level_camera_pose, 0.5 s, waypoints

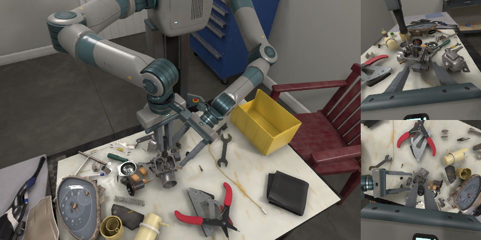R -45 609 456, 0 100 0, -80 1 -60, 19. L -13 767 525, -68 52 -51, -60 -1 80, 80. Camera 815, 0 74 68, 100 -1 0
R489652364500600500420501440019 L497692381432552449440499580080

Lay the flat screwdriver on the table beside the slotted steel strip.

R489644366503600503416504446000 L499689383432552449440499580080
